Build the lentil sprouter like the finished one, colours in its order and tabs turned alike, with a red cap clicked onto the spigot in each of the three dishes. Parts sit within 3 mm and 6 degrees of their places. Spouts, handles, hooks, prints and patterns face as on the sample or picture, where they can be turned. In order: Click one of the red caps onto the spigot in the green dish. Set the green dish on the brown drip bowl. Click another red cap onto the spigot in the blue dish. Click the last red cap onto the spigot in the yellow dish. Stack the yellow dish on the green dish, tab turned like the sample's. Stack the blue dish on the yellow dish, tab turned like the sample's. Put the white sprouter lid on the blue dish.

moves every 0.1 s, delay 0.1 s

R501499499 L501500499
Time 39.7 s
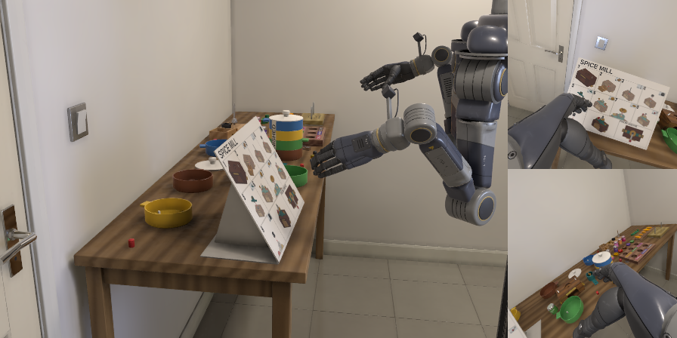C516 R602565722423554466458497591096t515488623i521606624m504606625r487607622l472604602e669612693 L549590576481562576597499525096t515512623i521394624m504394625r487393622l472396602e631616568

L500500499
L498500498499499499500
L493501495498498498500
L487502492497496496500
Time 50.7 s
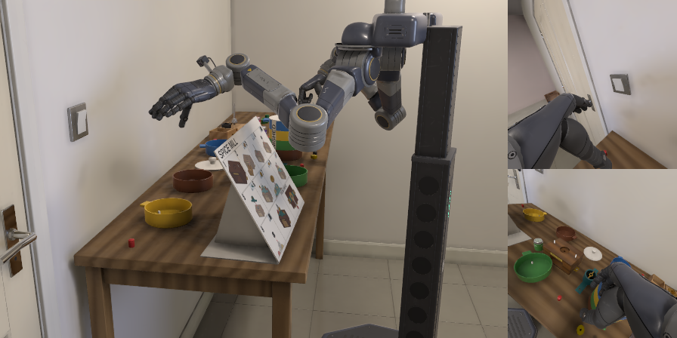C516 R553596771500597474400499494027t515517625i515576626m506543574r490540566l478539560e631601773 L443570611443582492551542575096t515512623i521394624m504394625r487393622l472396602e532570579

R496525483514474504500
R496526484514474505500e502506489
R496526485514474507500e505507486
R497526485513474509500e505509481
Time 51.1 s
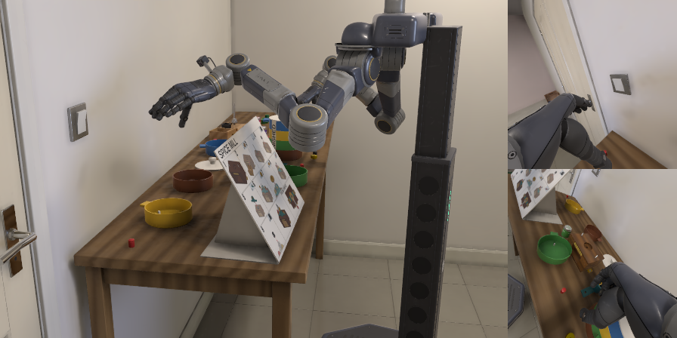C516 R550609764500600499413500451027t515517625i515576626m506543574r490540566l478539560e631605767 L443570611443582492551542575096t515512623i521394624m504394625r487393622l472396602e532570579

R498526485511474510500e506510478
R498526486510474511500e507509477
R498527487510474512500e509507477
R499527488509474512500
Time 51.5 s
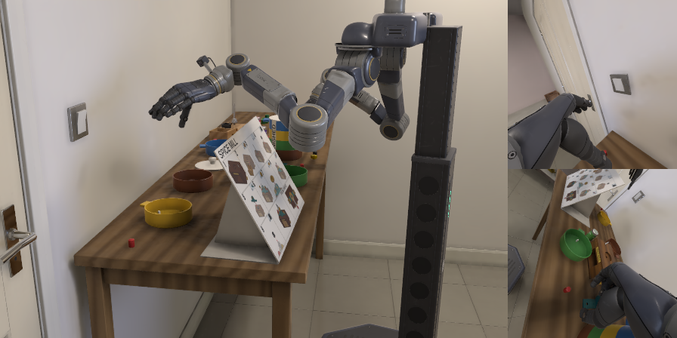C516 R548621758482598513439499420027t515517625i515576626m506543574r490540566l478539560e634609757 L443570611443582492551542575096t515512623i521394624m504394625r487393622l472396602e532570579

R499525489507476512500
R499522491505478511500
R500517494503483509500e513494507
R501512496502488507500e513490515
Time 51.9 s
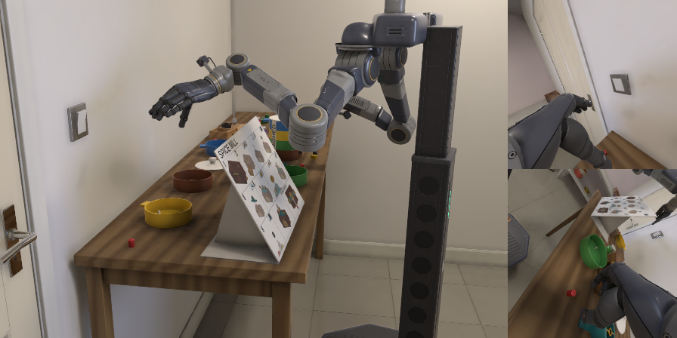C516 R546631753461591512470500404027t515517625i515576626m506543574r490540566l478539560e639608754 L443570611443582492551542575096t515512623i521394624m504394625r487393622l472396602e532570579

R501508498501491505500e509492513
R501505499501495503500e505495509
hold
hold
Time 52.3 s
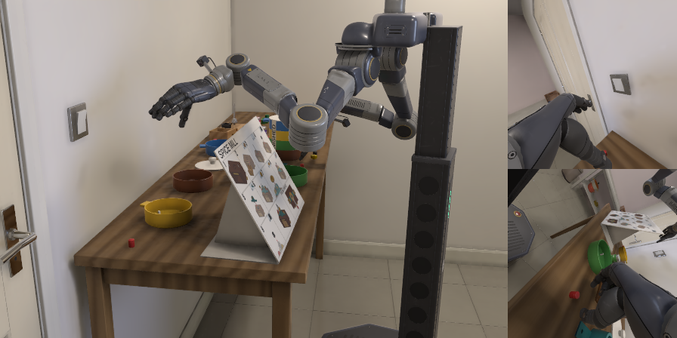C516 R545634752454588509481500402027t515517625i515576626m506543574r490540566l478539560e642606757 L443570611443582492551542575096t515512623i521394624m504394625r487393622l472396602e532570579

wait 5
R502499500
hold
hold
R502510500500499500500t500504500i500497500e505496505
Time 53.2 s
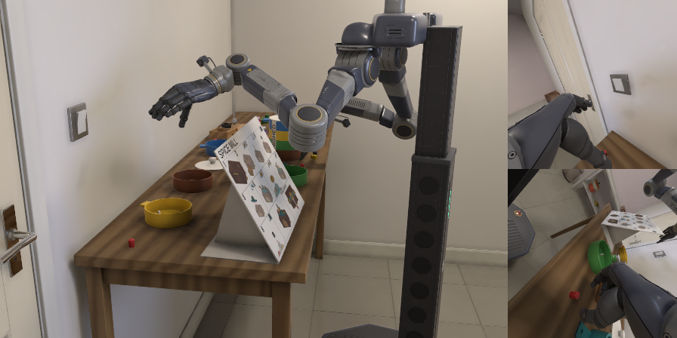C516 R546634752454588509481500402027t515517625i515576626m506543574r490540566l478539560e642606758 L443570611443582492551542575096t515512623i521394624m504394625r487393622l472396602e532570579

R502520499499499501500t500506500i500494500e508492510
R501522500t500506500e508491512
R501518501t500506500i500494500e505491512
R502511500t500505500i500494500e503494508
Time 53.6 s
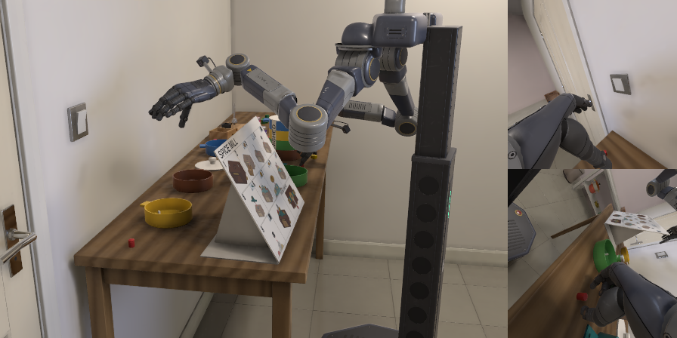C516 R546641752454588508482499402020t515522625i515571626m506543574r490540566l478539560e645603761 L443570611443582492551542575096t515512623i521394624m504394625r487393622l472396602e532571579

Rt500505500i500494500
Rt500506500i500494500
Rt500506500i500494500
Rt499505500i500493500
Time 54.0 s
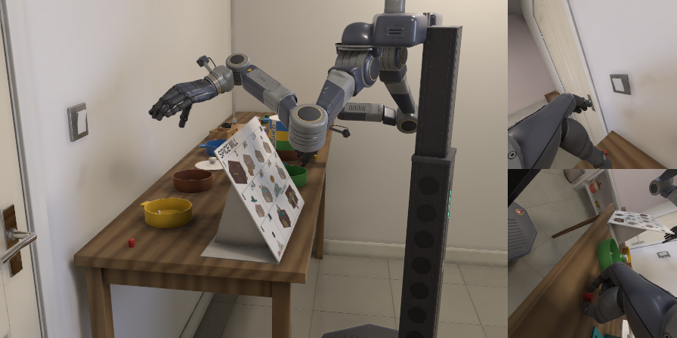C516 R546644752453588508482499402010t516529625i516565626m506543574r490540566l478539560e646602763 L443570611443582492551542575096t515512623i521394624m504394625r487393622l472396602e532570579

Rt499506500i500493500
Rt500506499i501493499
Rt501505498i501495498r500500499
Rt502509496i502491496m500500497r500500497l501500498
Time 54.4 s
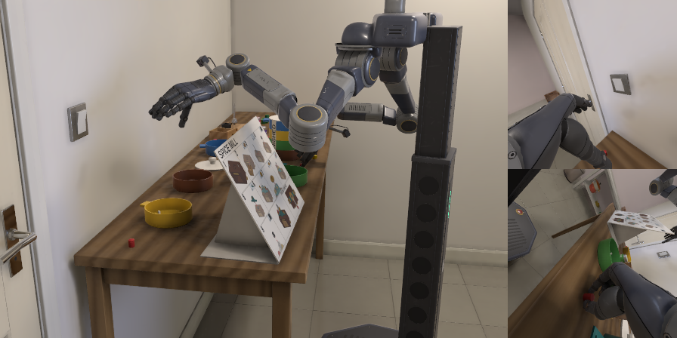C516 R546644752453588508482499402003t514533625i516559627m506543574r490540566l478539560e646602763 L443570611443582492551542575096t515512623i521394624m504394625r487393622l472396602e532570579

Rt502513495i502488495
Rm500500497r500500497l501500497
Rm500500497r500500497
Rt502512497m500500497r500500497l501500497
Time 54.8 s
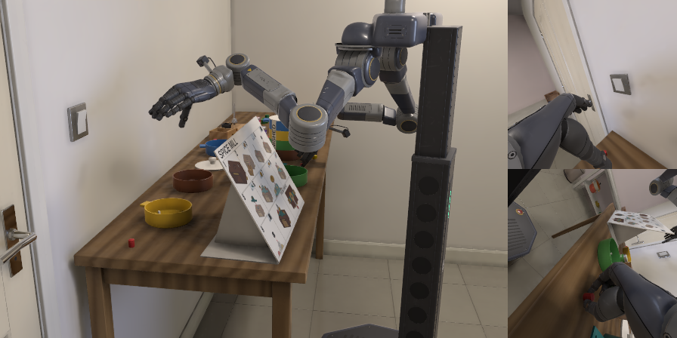C516 R546644752453588508482499402002t515534624i516558625m506544571r490540563l479539557e646602763 L443570611443582492551542575096t515512623i521394624m504394625r487393622l472396602e532570579

Rm500500497r500500497
R501497500
R501486500500499500500m500500497r500500497l500500498e500491515
R500472497500497500500e497487524
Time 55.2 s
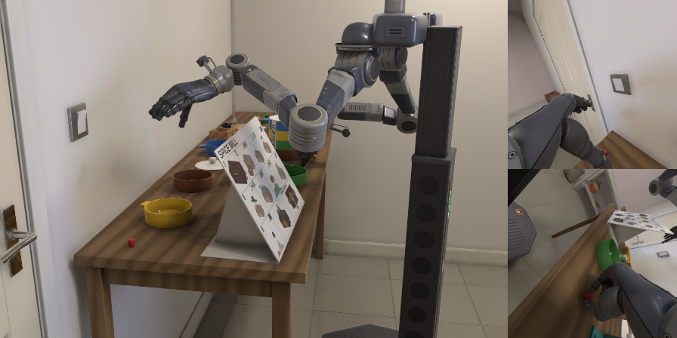C516 R546643752453588508482499402002t515533624i516558625m506544568r491540560l480539554e646602763 L443570611443582492551542575096t515512623i521394624m504394625r487393622l472396602e532570579

R496463486500491500500e485491526
R490461474500484500500m500500497r499501498l500501498e469496525
R485468463500479500500e456501521
R482478455500477500500e447500519
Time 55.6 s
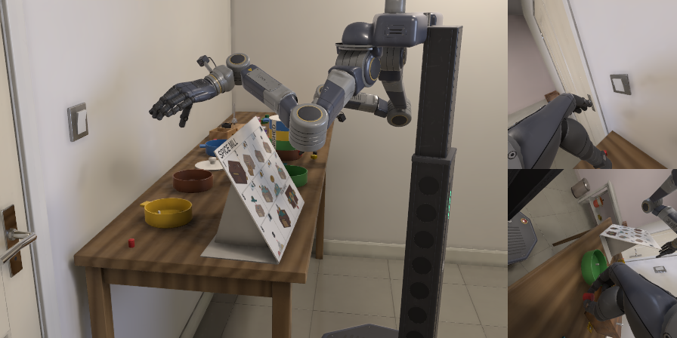C516 R542627744453588500500500400002t515533624i516558625m506544565r490541557l479540552e639598774 L443570611443582492551542575096t515512623i521394624m504394625r487393622l472396602e532570579

R481489452500476500500m500501498r500502499l500501499e443496518
R481497450500476500500e440493513
R481505450500475501500e438493505
R482511453500474501500e439492498
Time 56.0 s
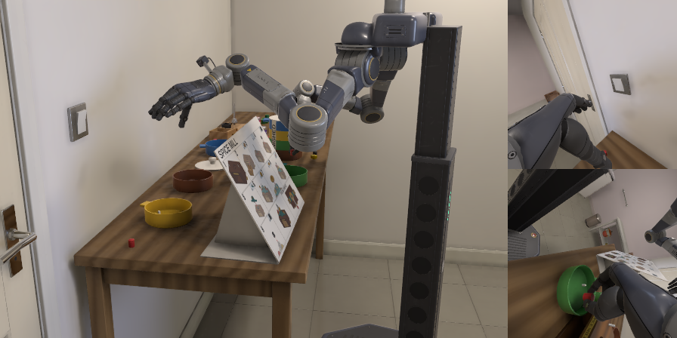C516 R533623722457589483536500407003t515534624i516558625m506545562r490542556l478541551e614596782 L443570611443582492551542575096t515512623i521394624m504394625r487393622l472396602e532570579

R485514462499477501500e448492492
R489514471499480501500
R494512481500485501500
R497508489500491500500
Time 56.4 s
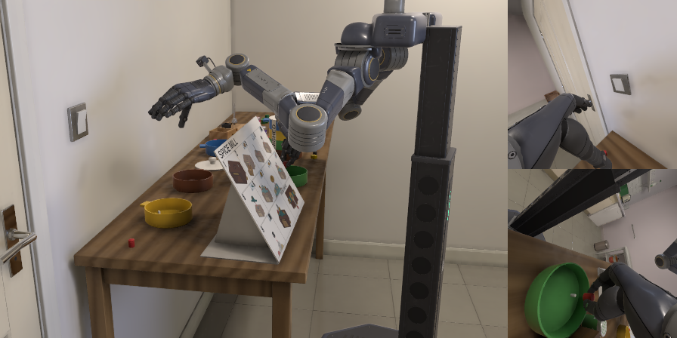C516 R527629706464588470565500424003t516534624i516558625m506545562r490542556l478541551e591592779 L442570611443582492551542575096t515512623i521394624m504394625r487393622l472396602e532570579

R500504496500496500500
hold
hold
hold
hold
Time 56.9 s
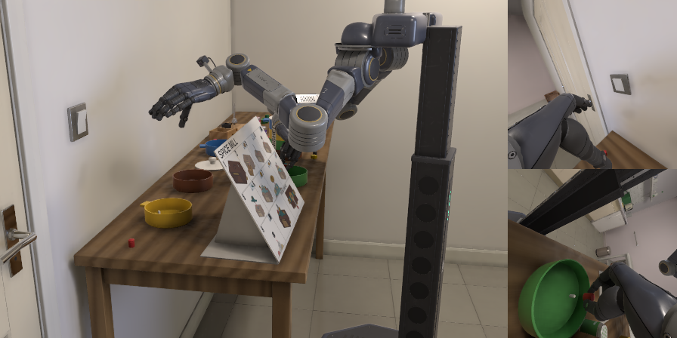C516 R526631704466588468569500427003t516534624i516558625m506545562r490542556l478541551e586592778 L443570611443582492551542575096t515512623i521394624m504394625r487393622l472396602e532570579

hold
R501510500500500498500
R500519500500500497500
R501518500500500498500
R501513501
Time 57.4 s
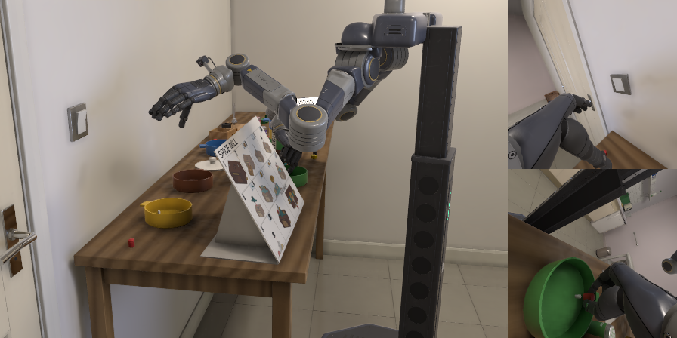C516 R526636704469589468569498427003t516534624i516558625m506545562r490542556l478541551e586593776 L443570611443582492551542575096t515512623i521394624m504394625r487393622l472396602e532570579

R502509501
R502507500
R501507500
R501507500
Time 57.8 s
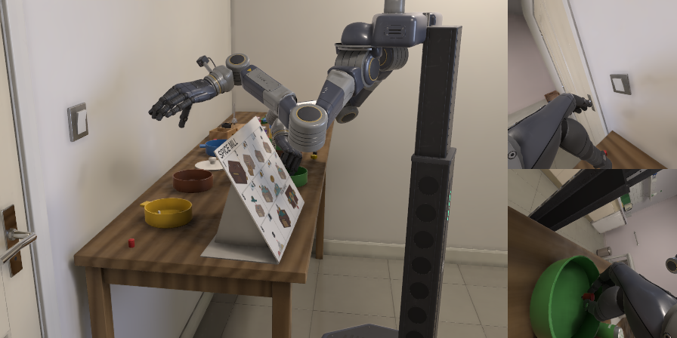C516 R526641704469590468569498427003t516534624i516558625m506545562r490542556l478541551e587594775 L443570611443582492551542575096t515512623i521394624m504394625r487393622l472396602e532570579

hold
R501501501i501490497l500501500
hold
hold
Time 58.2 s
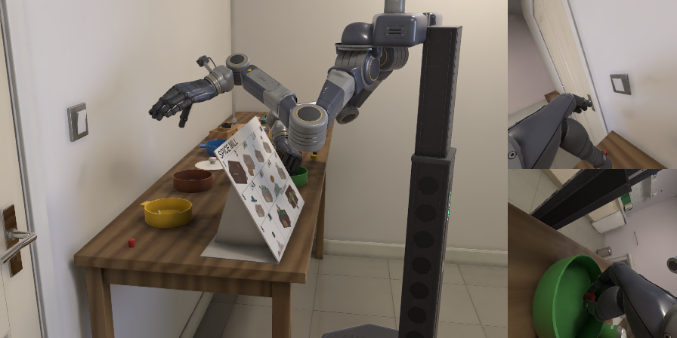C516 R526642704469589468569498427003t515534624i516558625m506545562r490543556l478542551e587595774 L443570611443582492551542575096t515512623i521394624m504394625r487393622l472396602e532570579

R501500501501500501500t501506498i501495498
R501499500t500499500i500499500l500499500
R501499500501500501500t500498500i500501500
R501498501t500497500i500502500
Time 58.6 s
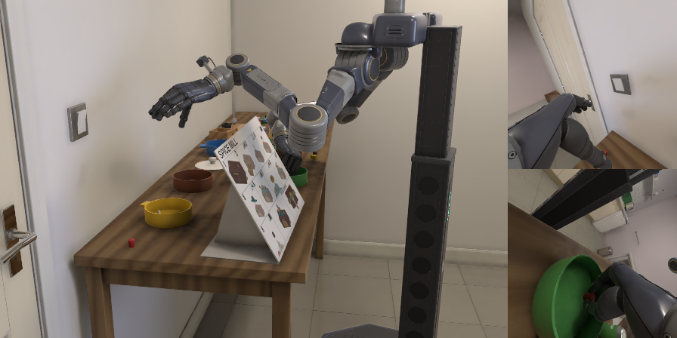C516 R526642704468590469569499427004t515532625i516559626m506545562r490543556l478542551e587595775 L443570611443582492551542575096t515512623i521394624m504394625r487393622l472396602e532570579

R501493501t500497500i499504500e497495504
R501489501t500496500i499506500m500500502r500499502l501500501
R501488501t500498500m500499507r500497503l501498503
R501489501m500499505r500498506l501498505
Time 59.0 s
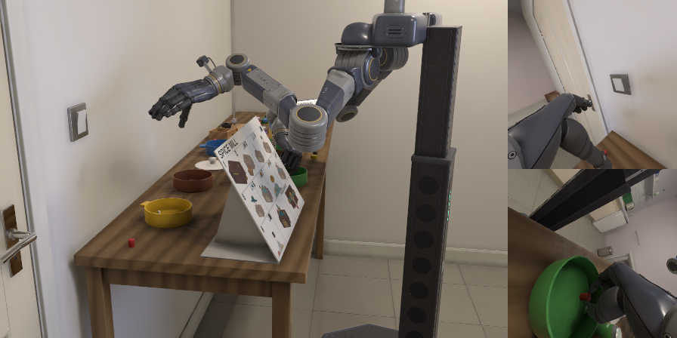C516 R526639704468590469569500427011t515528625i515564626m506545563r490542557l478541551e586593776 L443570611443582492551542575096t515512623i521394624m504394625r487393622l472396602e532570579

R502493500m500499507r500499504l500499503
Rm500500505l500500502
Rm500500505r500500502l500500502
hold
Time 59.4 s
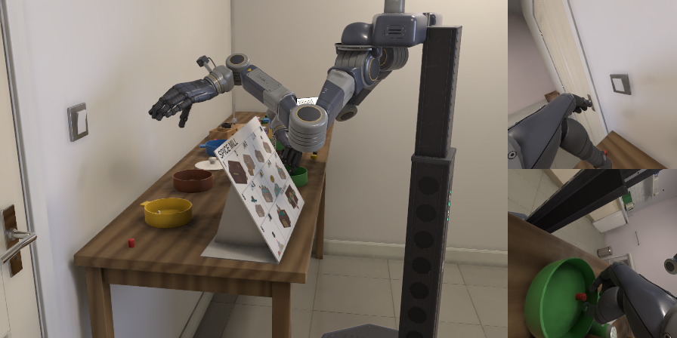C516 R526636704468590469569500427011t515528624i515566626m507543572r490540562l478539556e586593776 L443570611443582492551542575096t515512623i521394624m504394625r487393622l472396602e532570579

Rt500505500i501495500m500500502r500500504l501500504
Ri501494500
Rt500505500i501494500
Rt500505500i500494500
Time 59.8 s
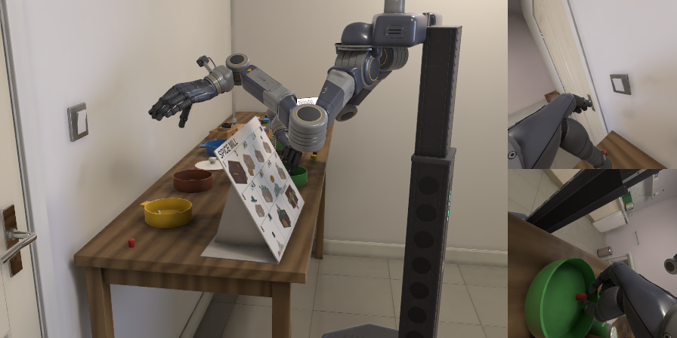C516 R526636704468590469569500427005t515532625i516561626m507543574r490540566l479539560e586593776 L443570611443582492551542575096t515512623i521394624m504394625r487393622l472396602e532570579

Rt500505500i500494500
Rt500505500i501494500
Rt500505500i501494500
Rt500505500i501495499
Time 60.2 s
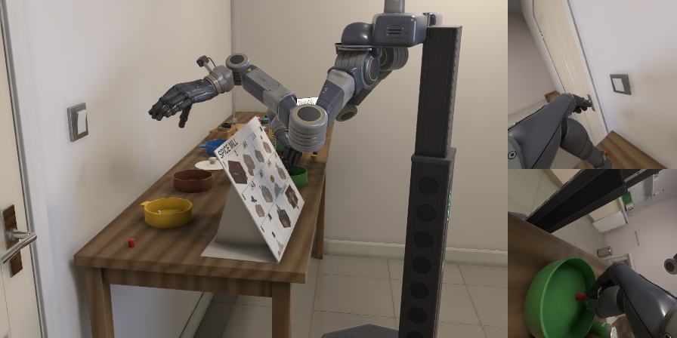C516 R526636704468590469569500427000t515538625i516554626m507543574r490540566l479539560e586593776 L443570611443582492551542575096t515512623i521394624m504394625r487393622l472396602e532570579

Rt500501499
Rt500507498i501493498m500500499r500500499l500500499
R501500501t500505499i500499500
Rt500506499i500499500l500500499
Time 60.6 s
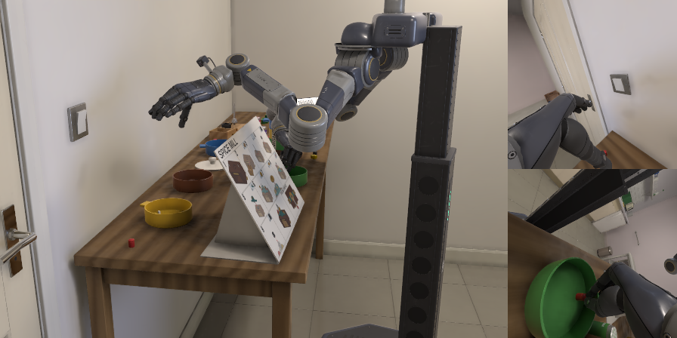C516 R526636704468590469569500427000t515539625i517550625m507543574r490540565l479539559e586593776 L443570611443582492551542575096t515512623i521394624m504394625r487393622l472396602e532570579

R501501500t500507498i500497499m500500499r500500499l500500499
R501502500t501507498i501495498m500500498r500501498l500500498
R501503500m500500497r500500498l500500498
R501504501m500500497r500500498l501501498
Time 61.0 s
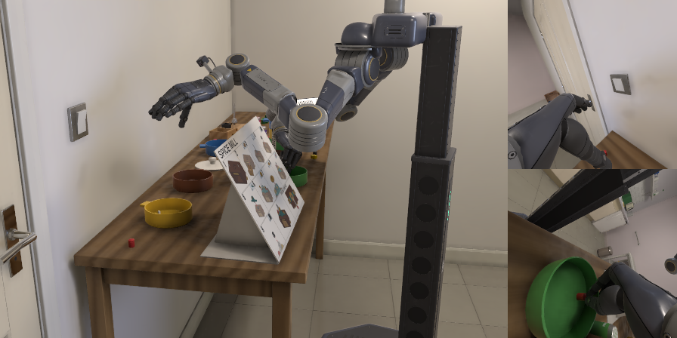C516 R526637704468589469569500427000t515541625i517552626m507543572r490541564l478539558e586593776 L443570611443582492551542575096t515512623i521394624m504394625r487393622l472396602e532570579

R502506501t501508498i501492498r500501498
R501507501t502512496i502488496m500500497r500501497l500501498
R501509501t502513495i502486495m500500497l500500498
R501511501i502487495m500500497r500500497l500500498
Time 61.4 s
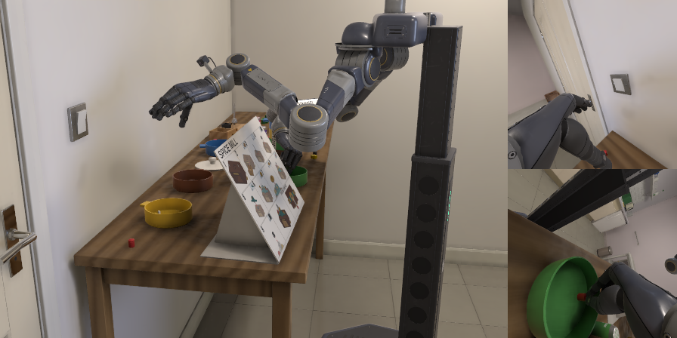C516 R526638704468589468569499427000t514541625i517551626m507544568r490541561l479540555e586593776 L443570611443582492551542575096t515512623i521394624m504394625r487393622l472396602e532570579

R501513501t502511497i502490497m500500497l500501498
R500515501m500501498r499501498l500501498
R500517502t502510497i501492497
R500500501501500500500t502502499i500501500m500500503r500500502l501499501
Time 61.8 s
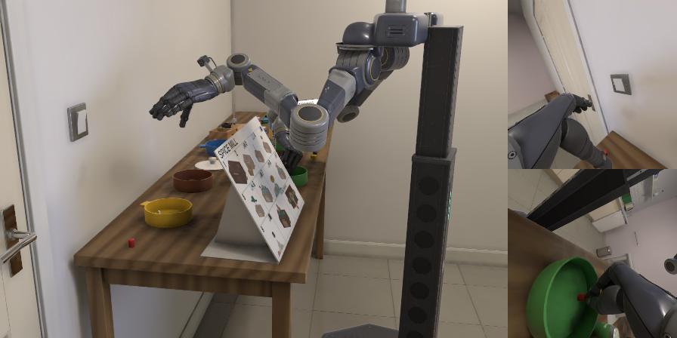C516 R526638703467589468569499427000t513541625i517549625m507544565r490542558l478541553e587594776 L443570611443582492551542575096t515512623i521394624m504394625r487393622l472396602e532570579

Rm500499506r500499504l501498504
Rm500499506r500499505l500498505
Rm500500505r500499505l500499504
Rt502505499i500499500
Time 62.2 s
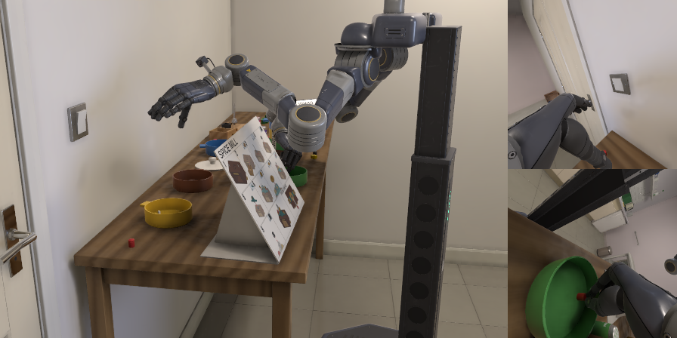C516 R526638704467589468569500427000t514539625i517550625m507543571r490540563l478539558e587594776 L442570611443582492551542575096t515512623i521394624m504394625r487393622l472396602e532571579

Rm500500502
R501500501501500499500t502507499l500500501
R501497501t502513496i501492497m500500499r500500499l500500499
R501494501t502514496i501490497m500500497r500500497l501500497
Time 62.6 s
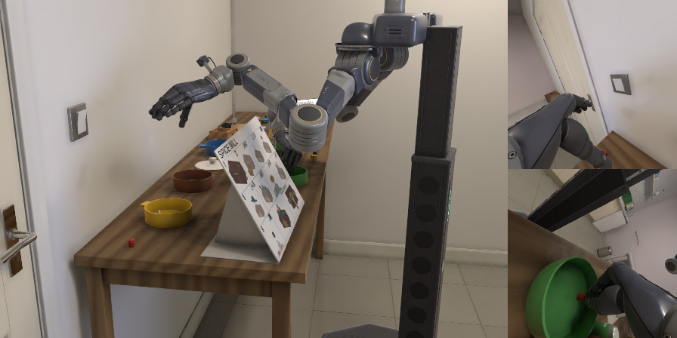C516 R526638704468589469569500427000t514540625i517551625m507543573r490540565l478539559e586594776 L443570611443582492551542575096t515512623i521394624m504394625r487393622l472396602e532570579

R501492501i502490496m500500497
R502493501m500500497r500500497l501501497
R502496500t502502499i500501500m500500497r500501498
Rt502503499m499500500r500501500l500500501
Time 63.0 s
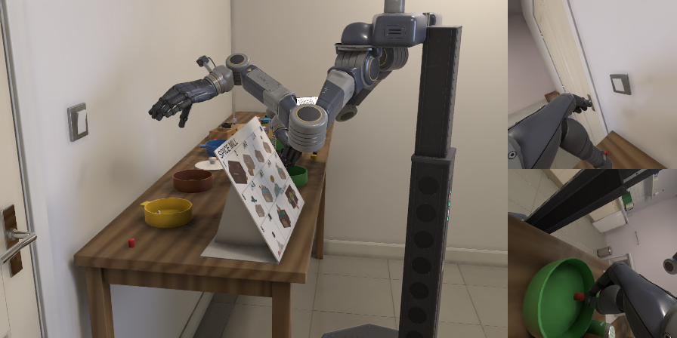C516 R526635704468590469569500427000t513540625i517549625m507543569r490540561l479540555e586593776 L443570611443582492551542575096t515512623i521394624m504394625r487393622l472396602e532570579

Rm500500503r500500503l500500503
Ri500501500m500500504r500500504l500499504
Rm500500504
Rr500500502
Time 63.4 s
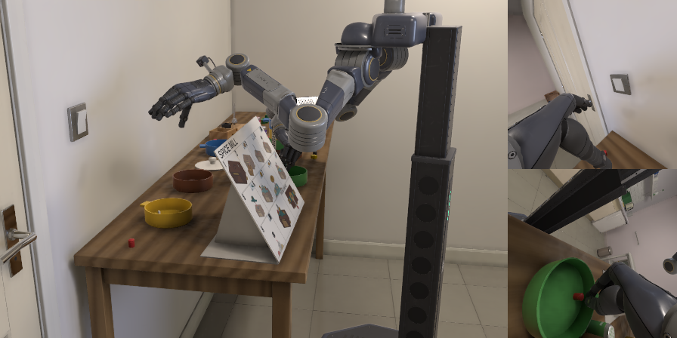C516 R526635704468590469569500427000t514539625i517550625m506543572r490541564l479539558e586593776 L443570611443582492551542575096t515512623i521394624m504394625r487393622l472396602e532570579

Rl500500501
hold
Rt501504499
hold
Ri500501500
hold
Rt501503499i500502500
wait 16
Rt501503499
hold
hold
hold
hold
hold
hold
hold
hold
hold
R501485501t501502500i500503501
R501469501t501494500i499512502e492488507
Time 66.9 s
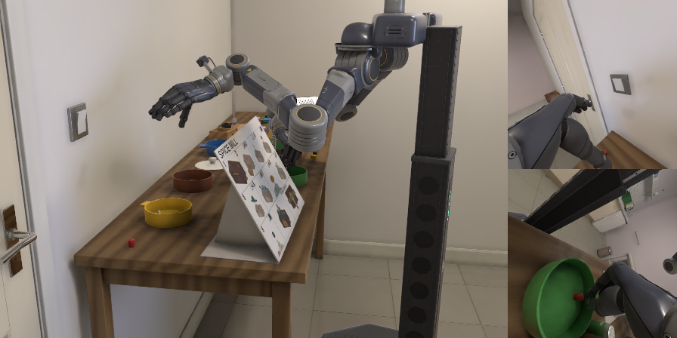C516 R526635704468590469569500427000t514539625i517550625m506543574r490540566l479539559e586593776 L443570611443582492551542575096t515512623i521394624m504394625r487393622l472396602e532570579

R502457500t501483500i498522502e489483510
R502449500t501478499i498524500e486481509
R501446500i498520499e484479508
R501446500i499509498e483478507
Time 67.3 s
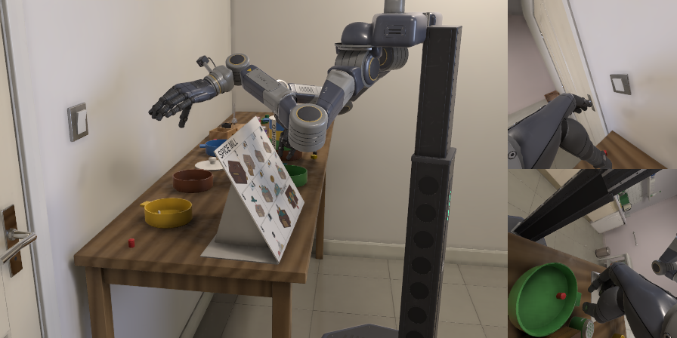C516 R526617704468590469569500427016t515525625i516568627m506543574r490540566l479539559e581586780 L443570611443582492551542575096t515512623i521394624m504394625r487393622l472396602e532570579

R501451501e484479505
R502458501i500499499e486480504
R502468500t500501500
R501478500i500499500
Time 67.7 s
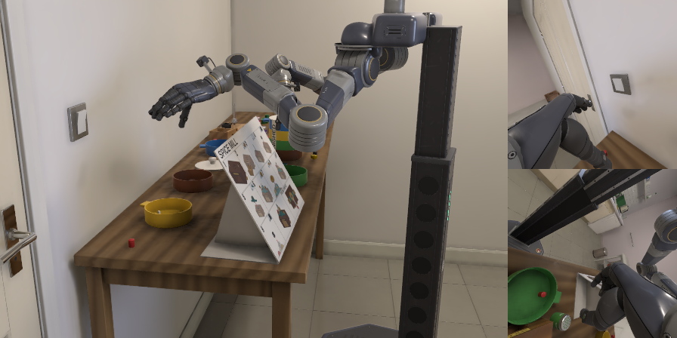C516 R526596704468590469569500427029t515516624i515577626m506543574r490540566l479539559e575577782 L443570611443582492551542575096t515512623i521394624m504394625r487393622l472396602e532570579

R501489500
R501497501
hold
hold
hold
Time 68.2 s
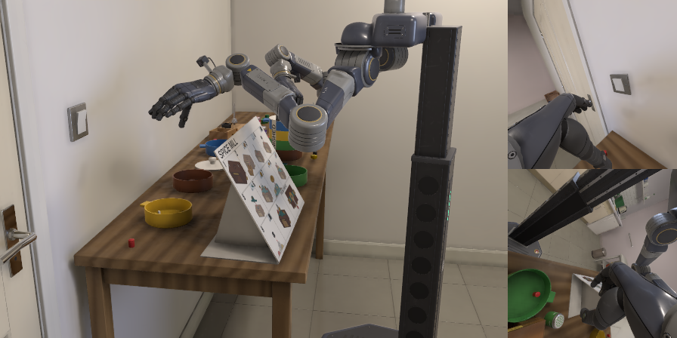C516 R526590704468590469569500427027t515517624i515576626m506543574r490540566l479539559e572574783 L443570611443582492551542575096t515512623i521394624m504394625r487393622l472396602e532570579

hold
B501498501
B502492503
B504483506
B507473509
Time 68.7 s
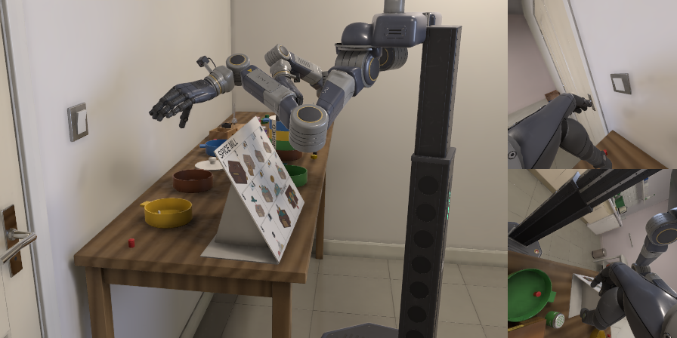C516 R526590705468590469569500428027t515517624i515576626m506543574r490540566l479539559e572574784 L443571611444582492550542576096t515512623i521394624m504394625r487393622l472396602e533570580

B510464512
B512457515
B514451518
B515446520
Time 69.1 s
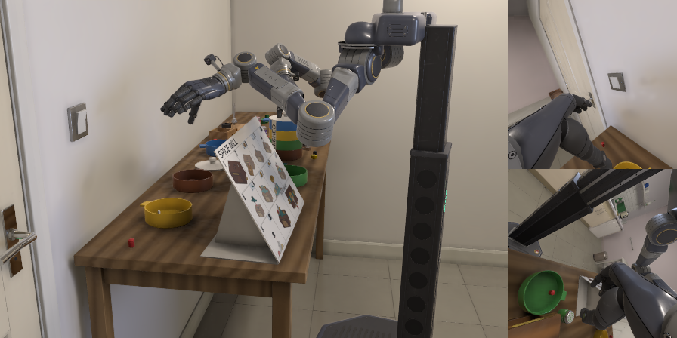C516 R528590720469590468572500431027t515517624i515576626m506543574r490540566l479539559e572574798 L449570623444582490547542577096t515512623i521394624m504394625r487393622l472396602e538570593

B516441522
B517438522
B518436523
B519435523
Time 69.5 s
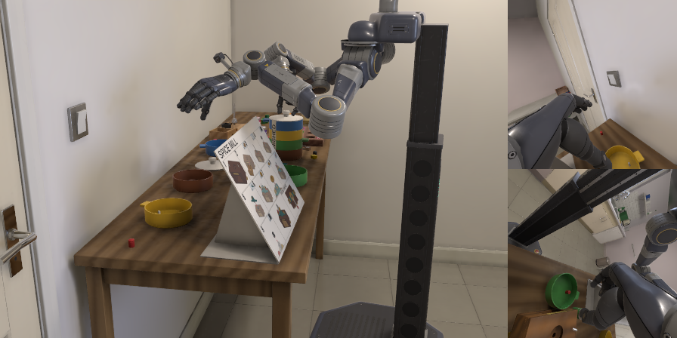C516 R529590741472590466577500436027t515517624i515576626m506543574r490540566l479539559e567574821 L457570639445582486542542581096t515512623i521394624m504394625r487393622l472396602e548570615

B519435523
B518437523
B517441522
B515446520
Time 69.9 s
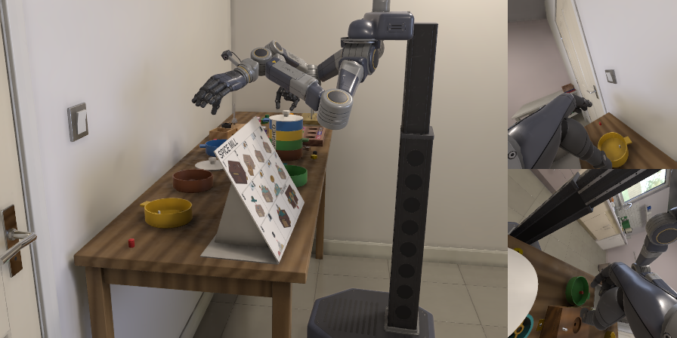C516 R529590765474590464581500441027t515517624i515576626m506543574r490540566l479539559e561574847 L465570658446582482536542583096t515512623i521394624m504394625r487393622l472396602e557570640

B513451518
B512457515
B510464513
B507472510
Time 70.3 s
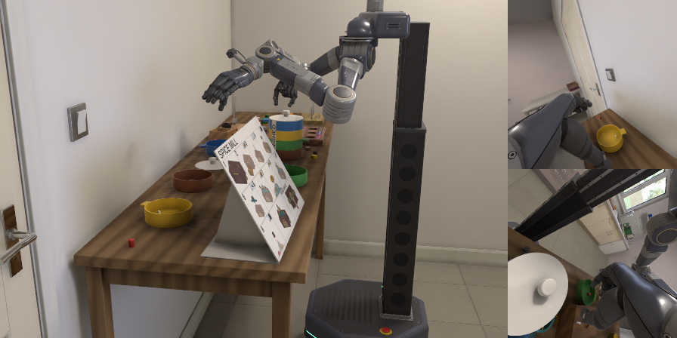C516 R528590782476589462584500446027t515517624i515576626m506543574r490540566l479539559e555574867 L469570672447582479531542585096t515512623i521394624m504394625r487393622l472396602e563570660

B505481507
B503490503
hold
hold
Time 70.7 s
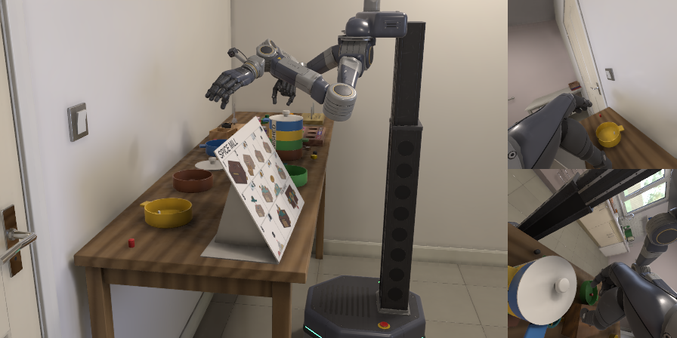C516 R527590788477589462585500447027t515517624i515576626m506543574r490540566l479539559e553574875 L471570677447582478530542585096t515512623i521394624m504394625r487393622l472396602e565570668

hold
hold
hold
hold
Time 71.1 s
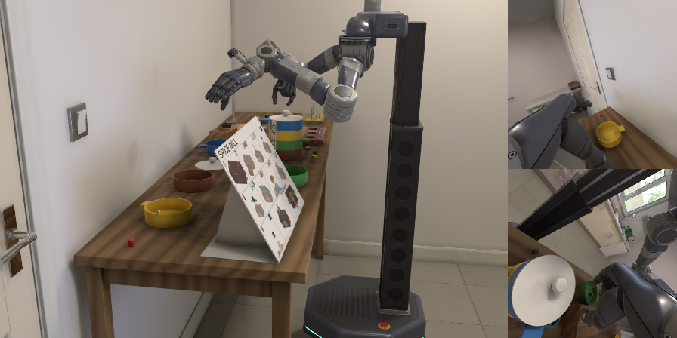C516 R527590786477590462585500447027t515517624i515576626m506543574r490540566l479539559e553574875 L471570676447582478530542586096t515512623i521394624m504394625r487393622l472396602e565570668

hold
hold
hold
hold
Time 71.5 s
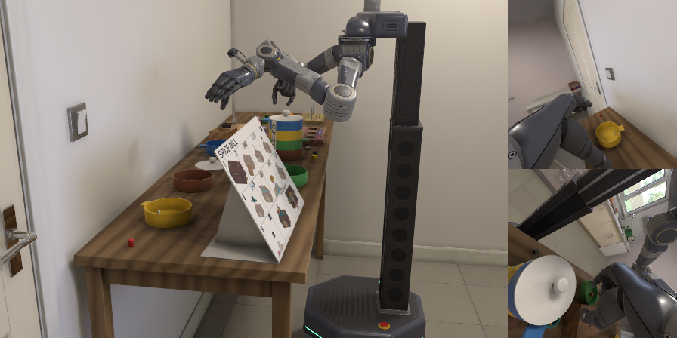C516 R527590787477590462585500447027t515517624i515576626m506543574r490540566l479539559e553574875 L471570676447582478530542586096t515512623i521394624m504394625r487393622l472396602e565570668

Li501500500r500508501l500501501
Li502500500m501500500r500538496l502520507
Li502500500m502500500r502563471l505552498
Lr502553450l507562471
